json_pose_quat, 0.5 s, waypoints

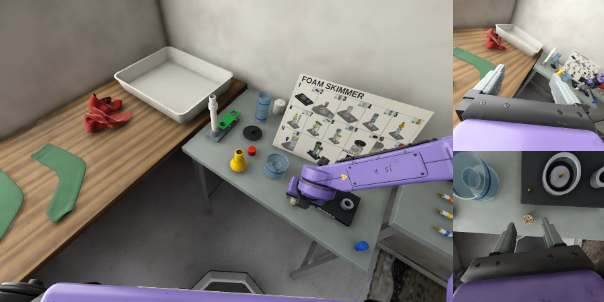R 403 -214 77, 24 -9 -97, -36 -93 0, 53. L 208 530 290, 93 -31 -21, -25 -93 27, 94. Base. Head 3 53. Camera 124 4 690, 59 3 -80, 5 -100 0
{"right": {"position": [0.403, -0.214, 0.077], "rotation": [0.025, 0.975, -0.182, 0.127], "gripper": 0.053}, "left": {"position": [0.208, 0.530, 0.290], "rotation": [0.188, 0.778, -0.016, 0.600], "gripper": 0.094}, "base": [0.000, 0.000, 0.000], "head": [0.052, 0.933]}

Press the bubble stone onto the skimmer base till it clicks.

{"right": {"position": [0.408, -0.218, 0.055], "rotation": [0.025, 0.974, -0.186, 0.127]}}
